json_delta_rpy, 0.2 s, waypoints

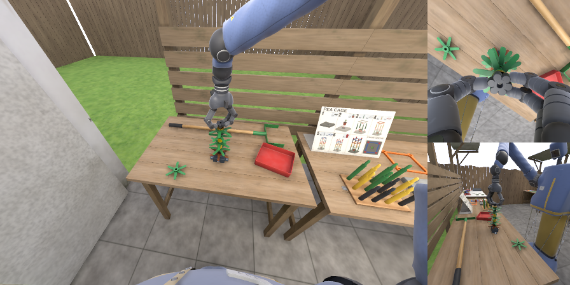R 719 -21 259, -1 0 -100, 48 -88 0, 32, tips 0 -29 160, 15 27 160, -15 24 159. Base. Head 1 43. Camera 139 -1 689, 73 2 -68, 2 -100 0

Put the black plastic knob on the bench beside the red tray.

{"arm": {"position": {"x": 1.0, "y": -0.3, "z": 0.8}, "rotation": {"roll": 0.1, "pitch": 0.0, "yaw": 26.0}, "grip": 0.12, "thumb": {"thumb_x": 0.0, "thumb_y": 14.9, "thumb_z": -7.2}, "index": {"index_x": 0.0, "index_y": -12.0, "index_z": -4.8}, "middle": {"middle_x": 0.0, "middle_y": -8.1, "middle_z": -3.3}}, "base": {"forward": 0.2, "left": -0.2, "turn_left": 0.0}, "head": {"pan": -0.1, "tilt": 0.0}}
